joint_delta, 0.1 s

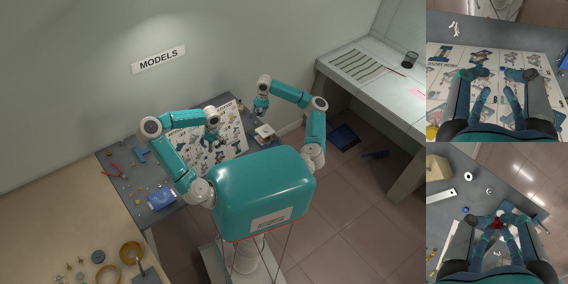R joints 79 55 -53 93 90 -105 -127, 501 -244 128, -1 0 -100, -100 -2 1, 17, tips 0 -15 123, 15 0 123, 0 15 123, -15 0 123. L joints 119 53 -86 121 -62 78 -116, 332 105 176, 0 0 -100, -91 41 0, 38, tips 0 26 123, 26 0 123, 0 -26 123, -26 0 123. Torso joints 372. Base. Camera -662 485 1474, 60 -24 -77, -35 -94 2

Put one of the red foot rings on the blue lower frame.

R505584468609557539539485t500504498i491503496m499490496r509503496 L499500499500499499501501t500500500i501500500r500500500 T501 B501500503
